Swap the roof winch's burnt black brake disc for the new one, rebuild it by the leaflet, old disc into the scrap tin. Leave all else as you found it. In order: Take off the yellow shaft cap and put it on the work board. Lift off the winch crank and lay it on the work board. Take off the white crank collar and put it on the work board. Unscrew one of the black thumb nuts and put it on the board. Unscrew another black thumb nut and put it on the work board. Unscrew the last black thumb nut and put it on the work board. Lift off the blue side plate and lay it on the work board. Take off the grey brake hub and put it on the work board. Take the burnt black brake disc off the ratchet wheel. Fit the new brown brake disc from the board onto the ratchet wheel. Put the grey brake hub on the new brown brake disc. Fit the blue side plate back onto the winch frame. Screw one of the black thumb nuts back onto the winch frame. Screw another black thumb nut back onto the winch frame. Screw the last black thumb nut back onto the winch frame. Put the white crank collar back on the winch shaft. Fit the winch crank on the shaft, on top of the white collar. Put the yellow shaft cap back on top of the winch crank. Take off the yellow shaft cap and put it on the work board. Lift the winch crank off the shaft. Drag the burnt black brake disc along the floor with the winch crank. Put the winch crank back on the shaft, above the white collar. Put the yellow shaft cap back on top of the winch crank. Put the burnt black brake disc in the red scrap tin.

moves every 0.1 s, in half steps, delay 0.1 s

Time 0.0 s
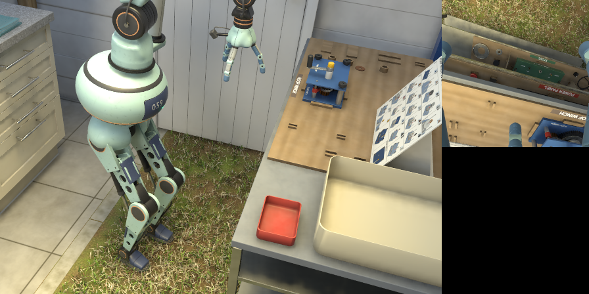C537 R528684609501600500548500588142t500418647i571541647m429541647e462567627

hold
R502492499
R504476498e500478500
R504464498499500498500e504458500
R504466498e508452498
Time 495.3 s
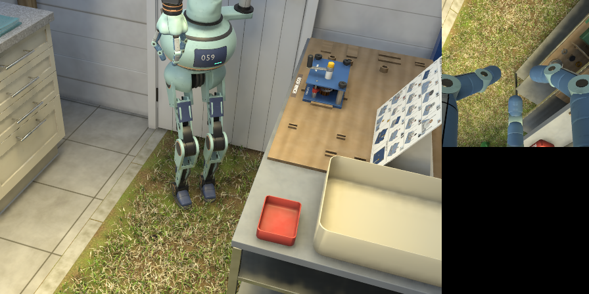C537 R468673597500600500598500482038t500473647i524513646m477514647e489578676

B493483420
B493484423
B494484426
B494485430
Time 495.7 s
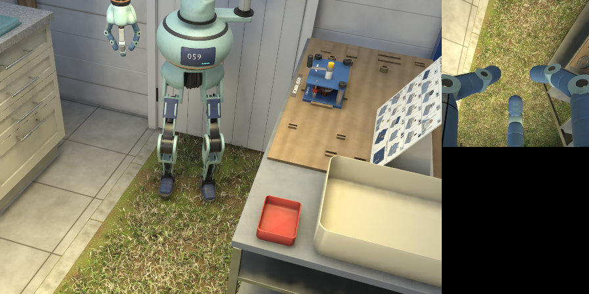C537 R433673607500600500592500461038t500473647i524513646m477514647e468578680

B494485433
B495487438
B496488442
B496489448
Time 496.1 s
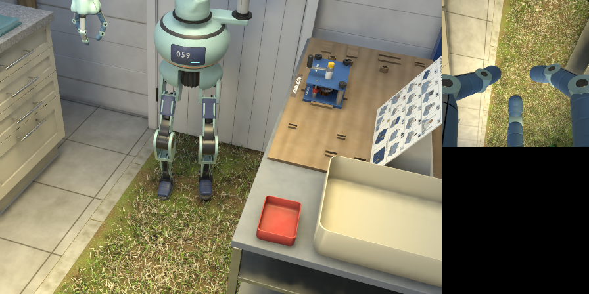C537 R399673625500600500581499442038t500473647i524513646m477514647e452578688

B496490454
B497491459
B498492465
B498494472
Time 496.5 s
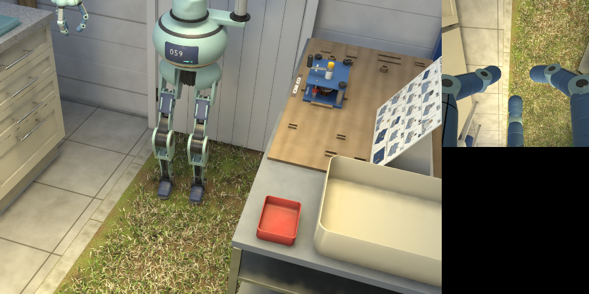C537 R382673640500600500573500431038t500473647i524513646m477514647e441578695

B498495479
B499497486
B500498493
hold
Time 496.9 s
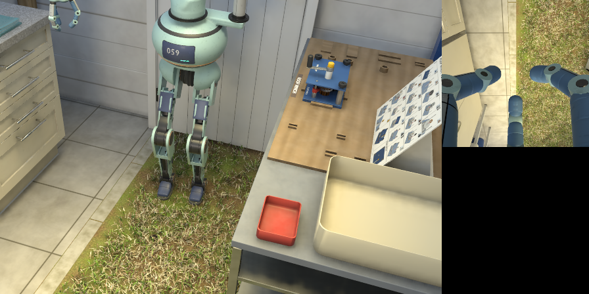C537 R375673647500600500569500427038t500473647i524513646m477514647e436578699

hold
hold
hold
hold
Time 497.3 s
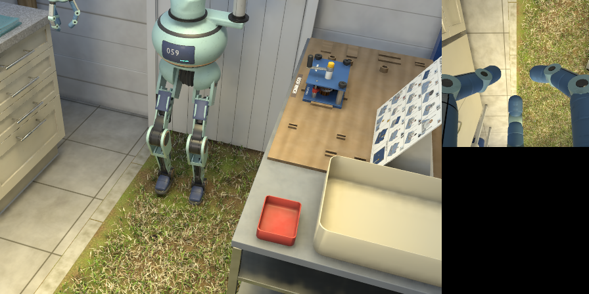C537 R374673646500600500569500427038t500473647i524513646m477514647e436578699

hold
R517518500500504500500t500498500i501501501m498501500
R536536499500510500500
R558556499500516500500i501501500
R573572499500520500500
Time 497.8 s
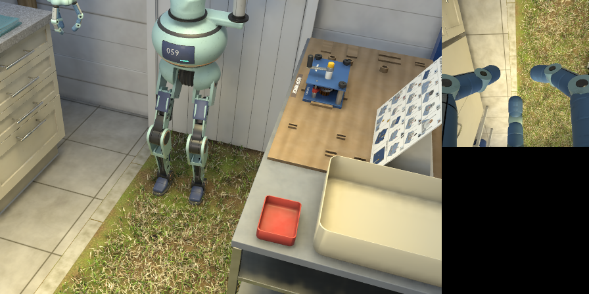C537 R378676646500600500566500425041t500472647i524514647m476514647e437577698

R583580497500522500500
R583580497500524500500
R585584496500524500500
R583584497500524500500
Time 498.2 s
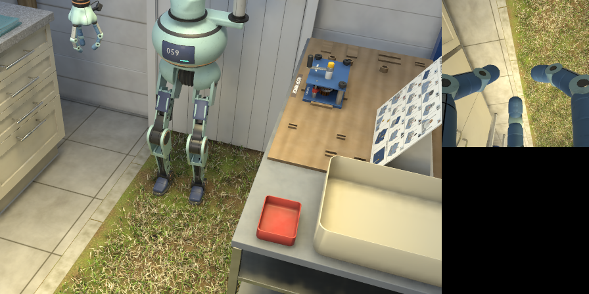C537 R395693646500600500553500415042t500471647i525514646m475515647e442577695

R583586497500524500500
R581584498500522500500
R577588499499522498500
R571592500499524498500
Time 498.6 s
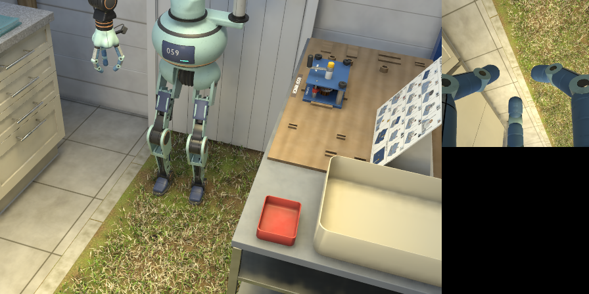C537 R411710645499600500538500408042t500471647i525514646m475515647e445581688

R566598499500524500500
R562600499500524500500
R558604499500524500500
R551608499500524500500
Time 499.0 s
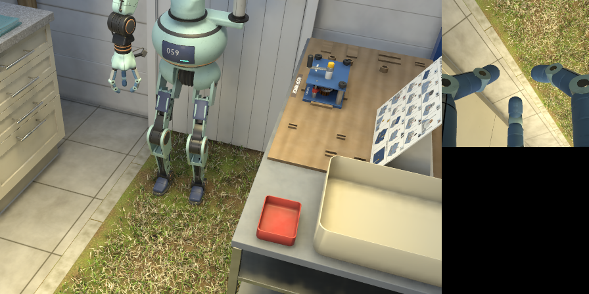C537 R428733645500600501519501402042t500471647i525514646m475515647e445591676

R542608498498524501500
R537610500497524499500
R535612501497522499500
R532610500498522501500
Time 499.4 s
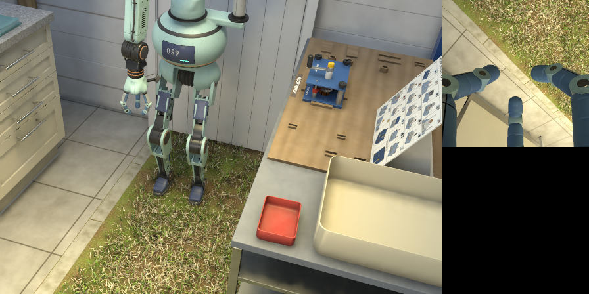C537 R437754645500600501503501400042t500471647i525514646m475515647e446610662

R523580499500516500500
R514548499500510500500
R510534498498508501500
R510534498498508501500
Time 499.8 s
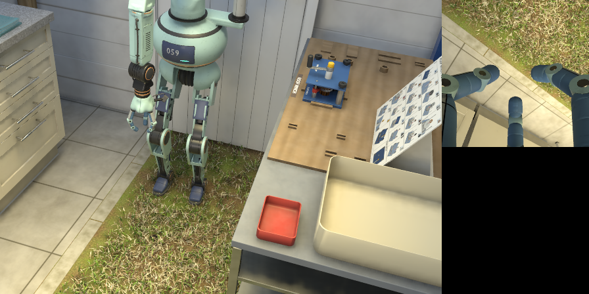C537 R443775645500600501489501401042t500471647i525514646m475515647e447626655

R509536496500508500500
R509534496500506500500
R514550499500510500500
R523578499498516501500
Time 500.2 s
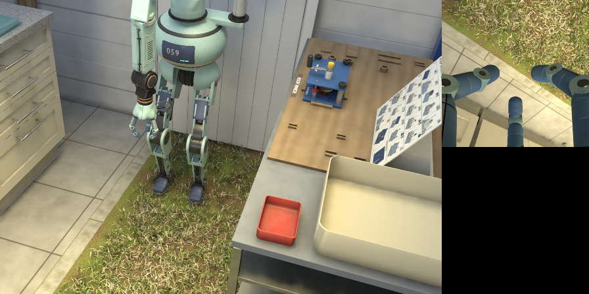C537 R445783645500600501483501401042t500471647i525514646m475515647e448634653

R524582501497516499500
R518560497497512499500
R510534498499508498500
hold
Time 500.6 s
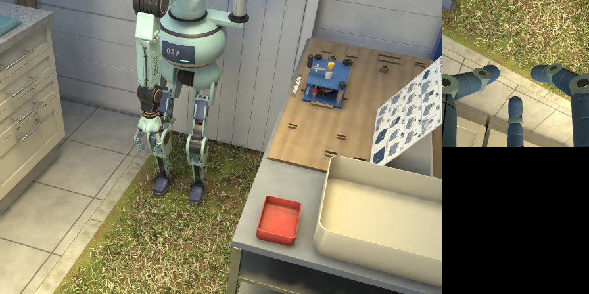C537 R450798645500600500473500404042t500471647i525514646m475515647e451649650

hold
R500500500
R501504502
R501510504e501510504
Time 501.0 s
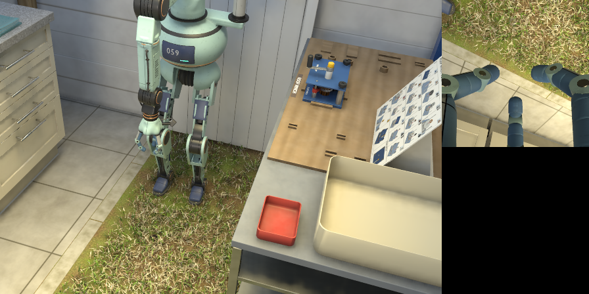C537 R450800645500600501471500404042t500471647i525514646m475515647e451650650

R502520506e501520508
R503528507e503530512
R501532502e503534514
R499540498e503542514
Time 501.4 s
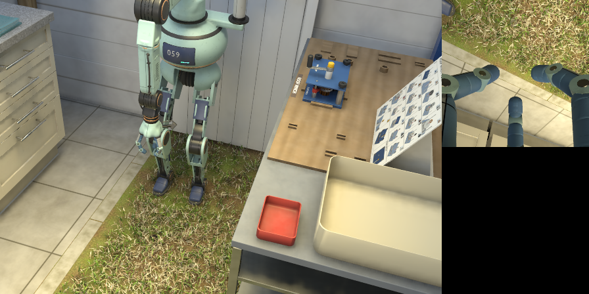C537 R451804646500600501471501404042t500471647i525514646m475515647e452655652

R499546496e503546512
R499548496e502548510
R499546496e503546507
R499536498e503536507
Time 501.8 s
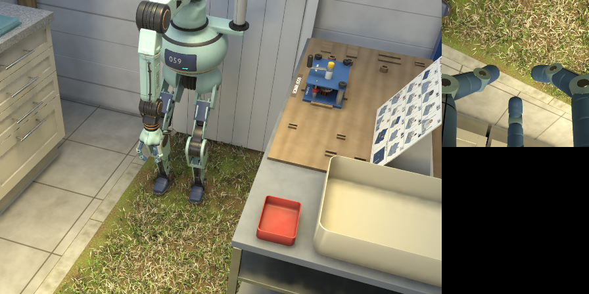C537 R451814646500600500471500404042t500471647i525514646m475515647e452665654

R499534498e502536506
R499536498e502538506
R499538496e501538504
R499534498e501536504
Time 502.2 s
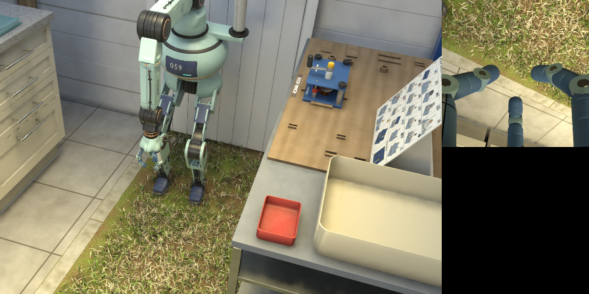C537 R450822646500600501471501404042t500471647i525514646m475515647e453674656

R500538500e501538502
R500536500e503536503
R500538500e501538502
R500540500e500540500
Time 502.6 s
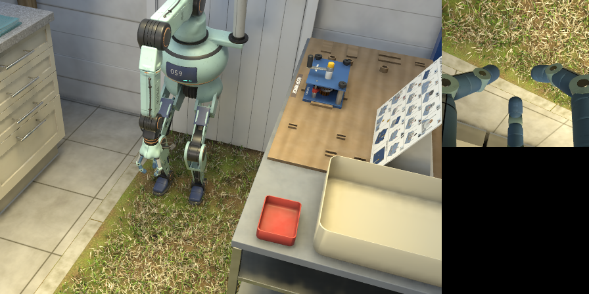C537 R450831645500600500471500404042t500471647i525514646m475515647e453682656

R499544498e500544500
R499540498e499540498
R500542500e499542498
R500540500e500540496
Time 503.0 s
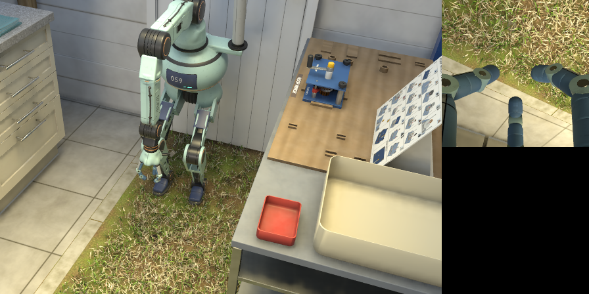C537 R450840645500600500471501404042t500471647i525514646m475515647e453691656

R500546500e499546496
R500546500e499544496
R499536498e500534494
R499538498e498538494
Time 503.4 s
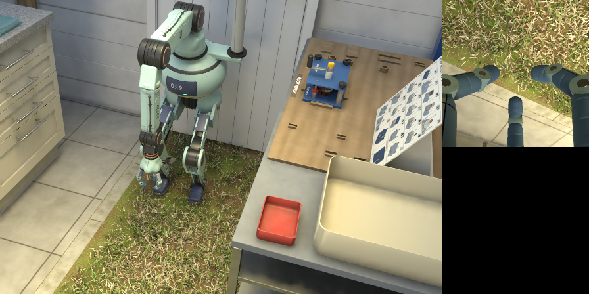C537 R450849645500600500471500404042t500471647i525514646m475515647e453700655

R500540500e499540492
R499540498e499540492
R499540498e499538492
R500536500e499536492
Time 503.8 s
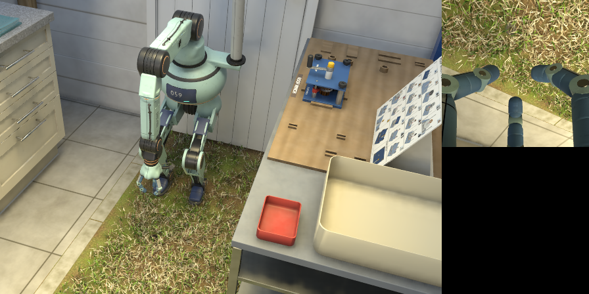C537 R450858645500600500471500404042t500471647i525514646m475515647e452708654

R500532500e499532492
R500534500e499534492
R500534500e499534492
R500530500e499530492
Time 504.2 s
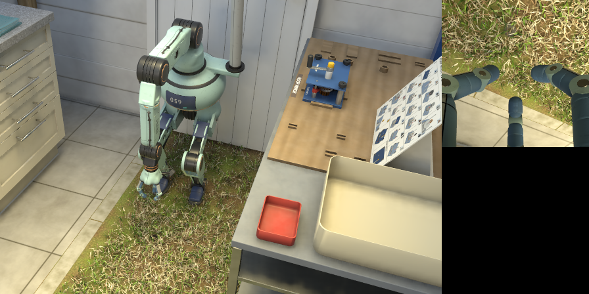C537 R450865645500600500471500404042t500471647i525514646m475515647e452716652

R500530500e499530492
R499526498e499526492
R500520500e498520494
R501512502
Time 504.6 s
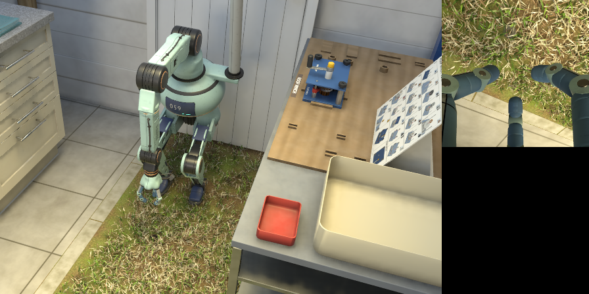C537 R450872645500600500471500404042t500471647i525514646m475515647e451722651

hold
hold
hold
R501526502
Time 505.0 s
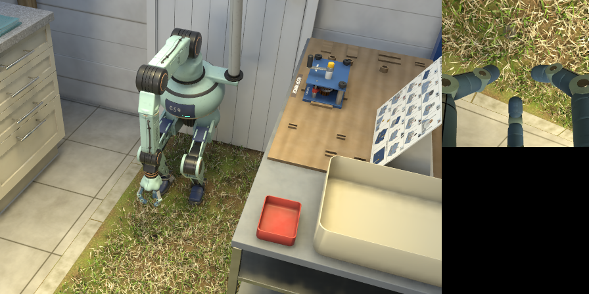C537 R450873645500600500471500404042t500471647i525514646m475515647e451723650

R501554504
R503576507
R503586507498500501500
R504594509
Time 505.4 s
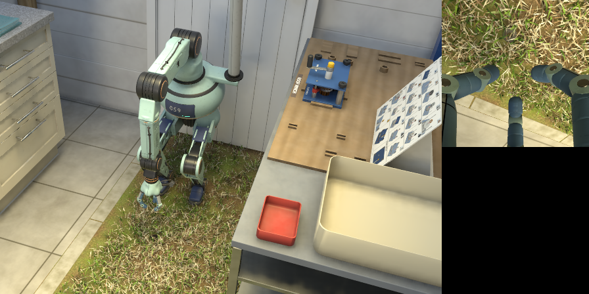C537 R450883646500600501471501404042t500471647i525514646m475515647e451733651

R504592509
R502596510
R501594508
R503594507
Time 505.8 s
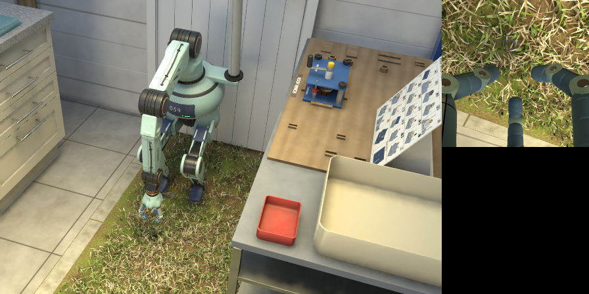C537 R451901647500600500471500404042t500471647i525514646m475515647e453754654

R503588507
R503572507
R502550506
R501526504
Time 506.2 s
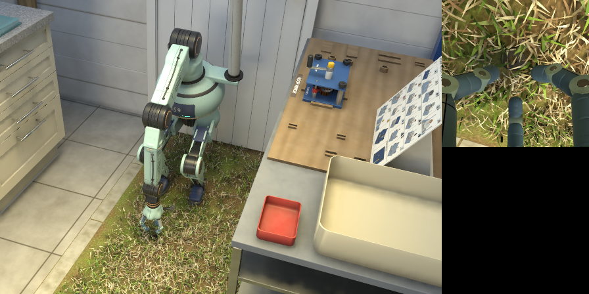C537 R452922649500600500471500404042t500471647i525514646m475515647e455773663

R500508500
hold
hold
R500518500
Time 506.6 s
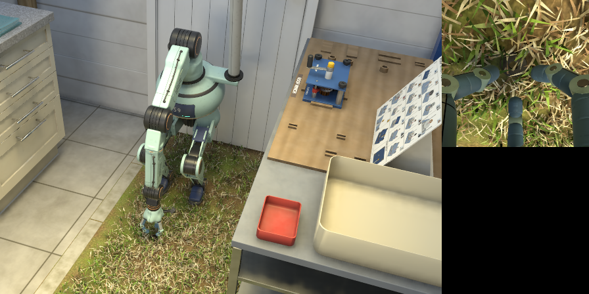C537 R452925650500600500471500404042t500471647i525514646m475515647e456777665

R499536503
R500542504
R501540502
R500532500
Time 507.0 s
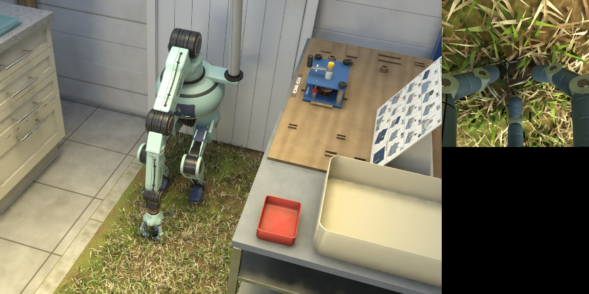C537 R452931650500600500471500404042t500471647i525514646m475515647e457784670

R500520500
R500508500
hold
hold
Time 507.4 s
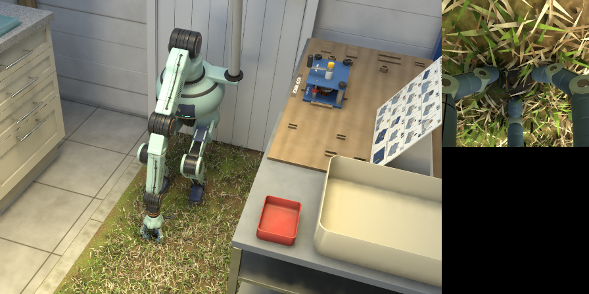C537 R452936650500600500471500404042t500471647i525514646m475515647e459790675

R500502500
R500504500
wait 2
Rt500505500i497498500m504498500
hold
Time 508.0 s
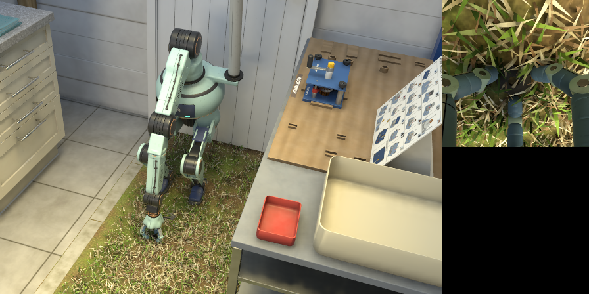C537 R452936650500600500471500404041t500471647i525514646m475514646e459791675

Rt500505500i496498500
Rt500505500i496498500m505498500
Rt500505500i496498500m505498500
Rt500505500i496498500
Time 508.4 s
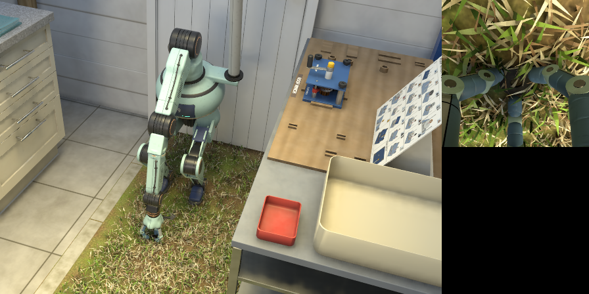C537 R451936650500600499471499404034t500477647i521512646m476513647e459791675

Rt500501500i500499500m502500500
Rt500505498i494496498m508496497
Rt500505497i493496497m510495496
Rt500506497i493495497
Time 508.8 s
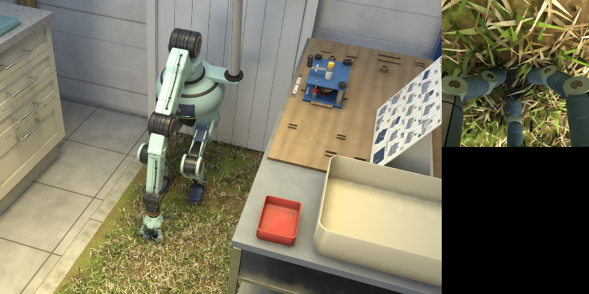C537 R451936650500600499471499404031t500479647i520512647m476513647e459790675

hold
Rt500504499i493496497m508496497
Rt500505499i492496497m509495497
Rt500506498i491495496m510495496
R501502504t500507497i490494495m511494495
R501500502i489493495m512493495
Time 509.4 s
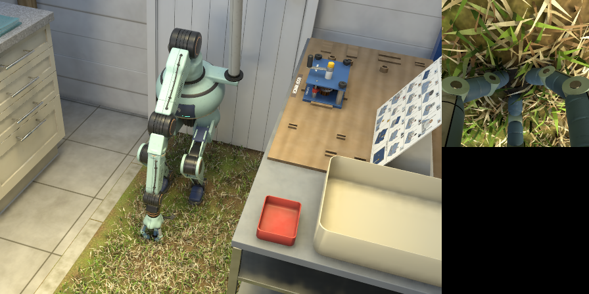C537 R452936650500600500471500404026t500483645i518511646m479512646e459790675

R501486502t500508496i487493494m513492494
R501472502t500509496i486493493m514492494
R500464500t500510495i485492492m515491493
R500464500
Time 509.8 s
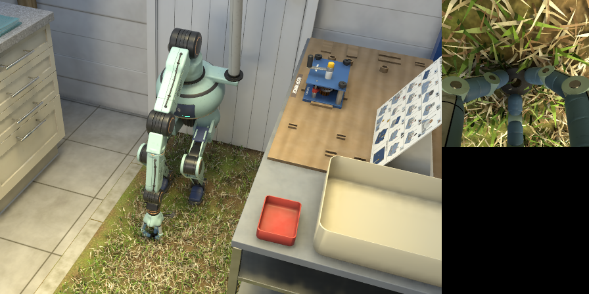C537 R452932650500600500471500404026t500482646i519510646m479512646e458786671

R499466498t500511495i484492492m516491492
R499472498
R500484500
hold
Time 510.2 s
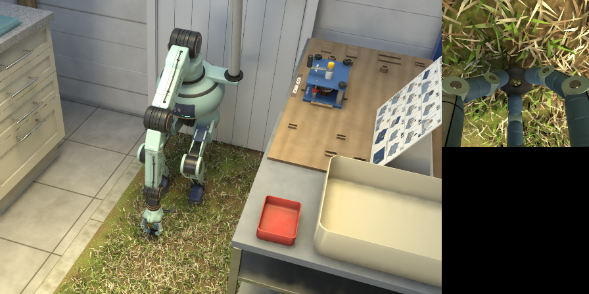C537 R452925650500600499471499404026t500482646i519510646m480512646e456778665

hold
hold
hold
R501494502
R501484502e502484499
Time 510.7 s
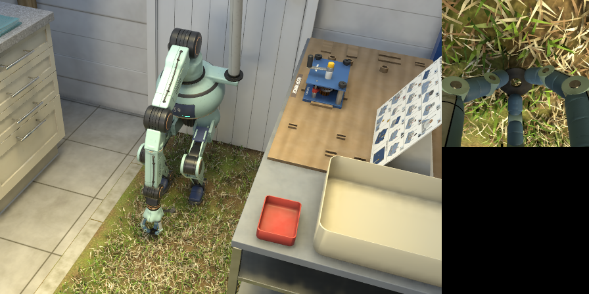C537 R452925650500600500471500404026t500482646i519510646m480512646e456777665

R500476500e501476504
R499468498e503470507
R500460500e503462507
R499450498e502452506
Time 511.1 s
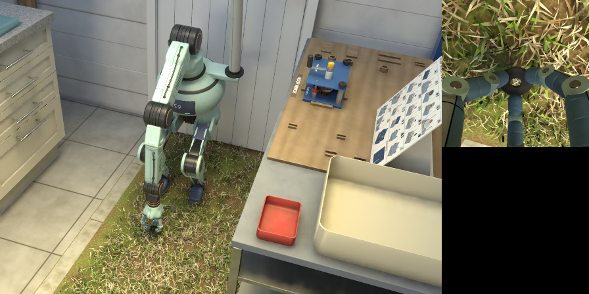C537 R452920650500600500471500404026t500482646i519510646m480512646e456772665

R499444498e501444504
R499450498e502450506
R499460498e504462511
R500462500e505466513
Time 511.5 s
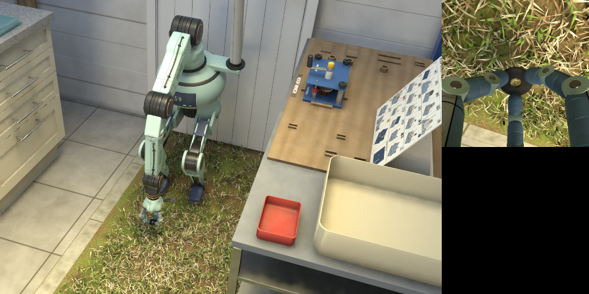C537 R451908650500600500471500404026t500482646i519510646m480512646e456761666

R500460500e505462513
R500458500e504460511
R500462500e504464511
R499458498e503460507
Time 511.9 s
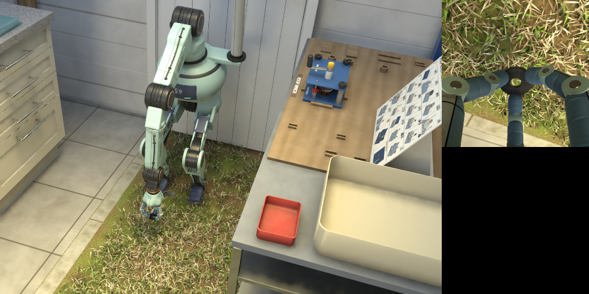C537 R452899650500600500471500404026t500482646i519510646m480512646e457753669

R500462500e503464507
R500462500e503464507
R500460500e502462506
R500462500e501462504
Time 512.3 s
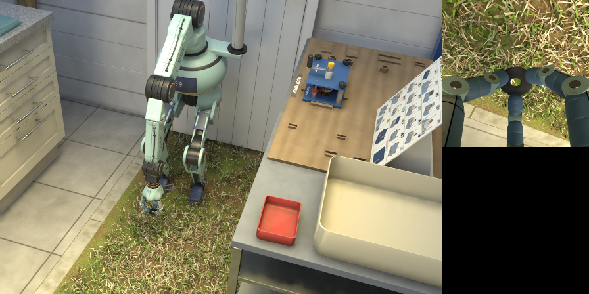C537 R451890650500600500471500404026t500482646i519510646m480512646e457744671

R500462500e501462502
R500462500e501462502
R500460500e502460499
R500458500e500456496
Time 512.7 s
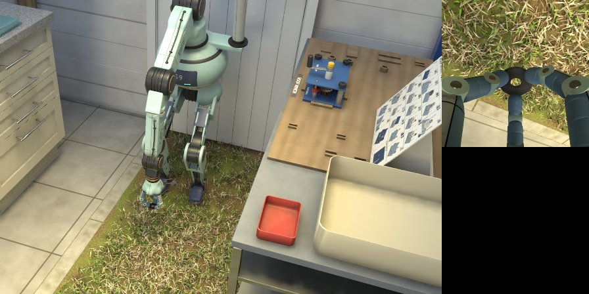C537 R451882649500600500471500404026t500482646i519510646m480512646e457736671

R499460498e500458496
R499462498e500462496
R499460498e500460494
R500462500e500462496
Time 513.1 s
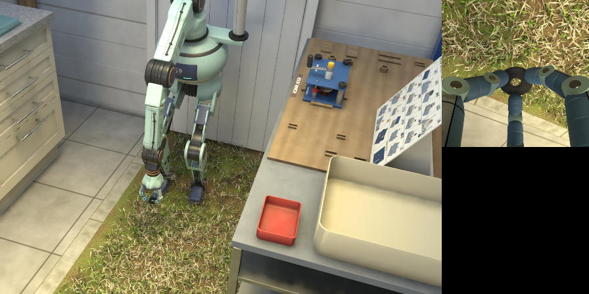C537 R451873649500600500471500404026t500482646i519510646m480512646e457727670

R501460497e500458494
R501460497e499458492
R499462498e499460492
R500466500e498464494
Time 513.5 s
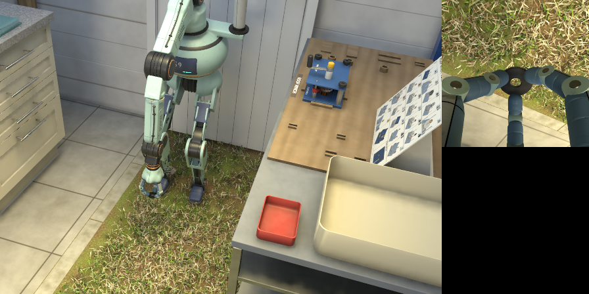C537 R451864649500600500471500404026t500482646i519510646m480512646e457718669

R499464498498500501500e498462494
R499458496e498456490
R499460498500500500500e498458490
R501470504e498468494
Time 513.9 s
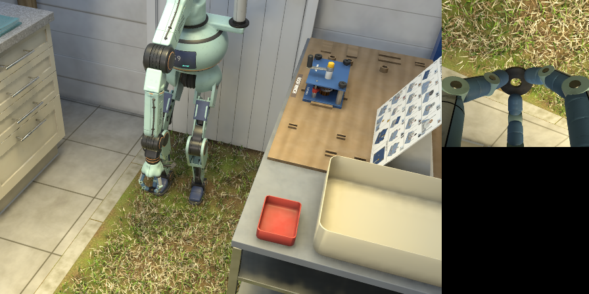C537 R451857648499600499471499404026t500482646i519510646m480512646e456709667

R501476504e498474494
R502484506e498482494
R503496512
R503498507
